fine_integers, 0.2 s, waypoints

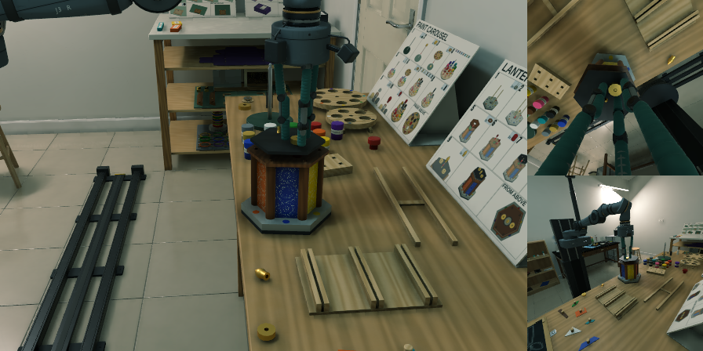R 720 133 1010, 1 1 -100, 14 -99 -1, 31. Base. Camera 569 -766 1360, 9 90 -43, 100 -10 0
71959,13271,101000,-31276,-2265,-89,3055,0,0,0

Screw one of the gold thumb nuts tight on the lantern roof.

71921,13272,100956,-27101,-15746,-105,3182,8,-8,-3
